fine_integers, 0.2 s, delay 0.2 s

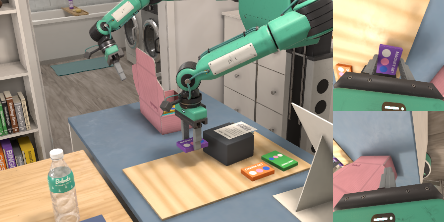R 678 -184 136, -20 52 -83, -18 -85 -49, 0. L 657 356 80, 0 0 -100, 6 -100 0, 54. Base. Camera 1187 1379 676, -37 -84 -39, -90 42 -5
67833,-18358,13570,-25796,1559,3315,0,65661,35570,7982,-31363,-916,14,5387,0,0,0

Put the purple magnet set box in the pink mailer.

67782,-18378,13596,-25803,1560,3297,0,61538,30037,14099,-31404,-438,51,4145,-4,3,4
